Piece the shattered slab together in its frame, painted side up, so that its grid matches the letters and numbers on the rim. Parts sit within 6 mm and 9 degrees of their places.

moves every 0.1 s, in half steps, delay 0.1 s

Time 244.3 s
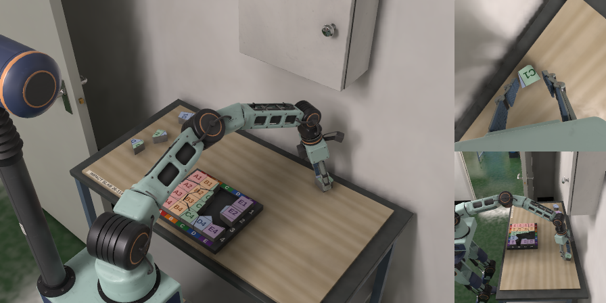C540 R570801570525597506524500403052e480710522

hold
hold
R500490500500500500493
R500476500500500500504
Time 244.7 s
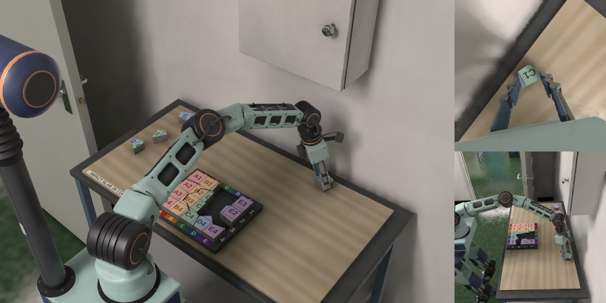C540 R569801570525597506524500403050e480709522

R497452499500498500500
R492438498500492500500
R479448497500474500500
R465470494500456500500
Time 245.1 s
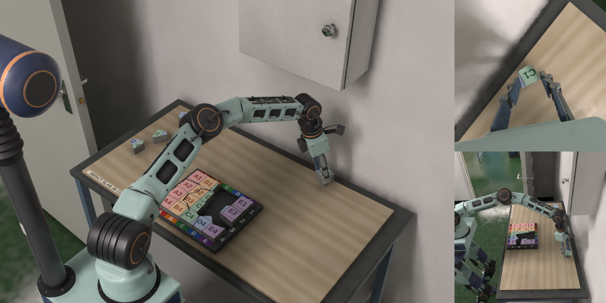C540 R568790570525597508529500404050e477700521

R454488492499440498500
R447496492499432498500e479434483
R443498489500428500500e489440476
R443498489498426501500
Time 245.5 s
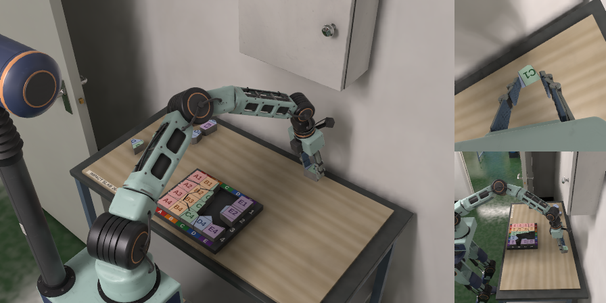C540 R558788569519596518569500428050e472685517

R446500490498426501500
R447500492498428501500
R445500493500426500500
R445498493500426500500
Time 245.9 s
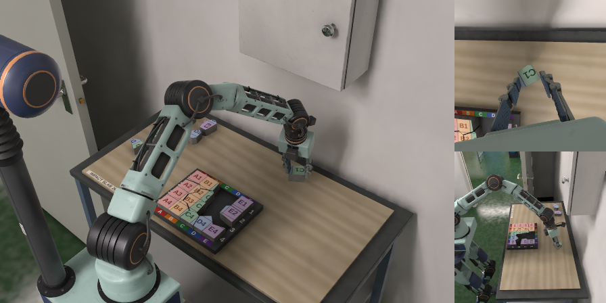C540 R545788567506597525597500475050e475677510

R446498494500428500500e511484481
R446500494500428500500e510490486
R446500494498426501500e510494489
R446498494500426500500e509496492
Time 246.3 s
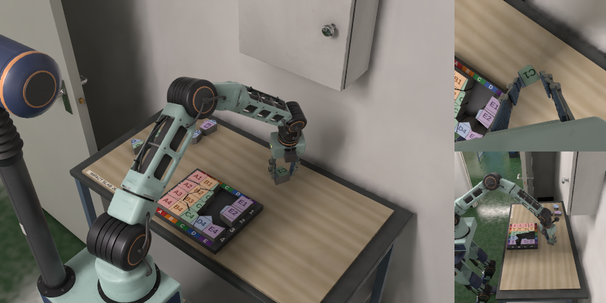C540 R533788565492597525595500530050e477674506

R445498496500426500500
R443500497500426500500
R444500498500428500500
R446500497500428500500
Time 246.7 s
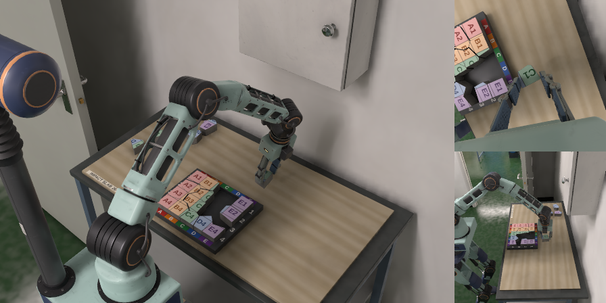C540 R521788564480596517564500577050e478673506

R443498497500428500500
R443500497498428501500
R441500498498426501500e483504514
R441500498500428500500e477500515
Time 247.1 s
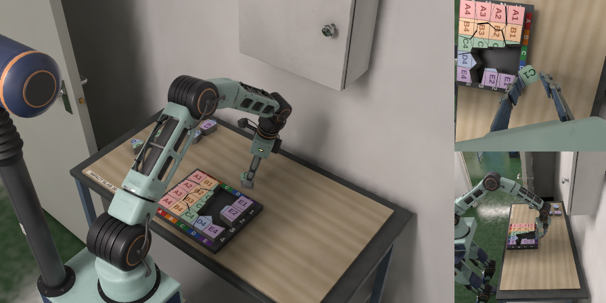C540 R509788563474596503514501599050e476674507

R441500498500428500500e477498513
R441500498500428500500e476496511
R448502498500436500500e476496511
R453502497498446501500
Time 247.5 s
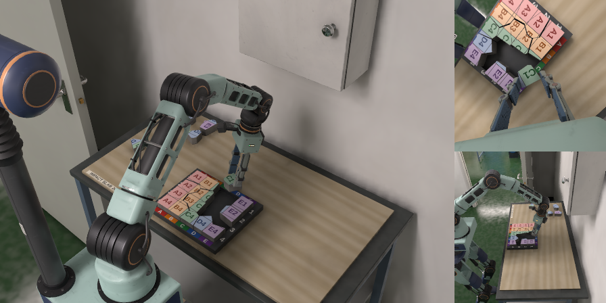C540 R496788563476597489460501592050e470673510

R472502497498466501500
R484504498501482502500
R496502501501494502500
R500500500
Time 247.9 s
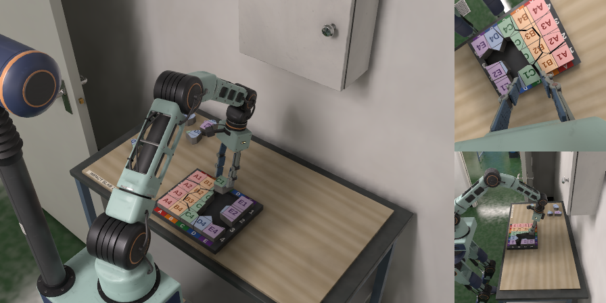C540 R490789563479596484440500580050e469673511

hold
hold
R502502499
R502508499
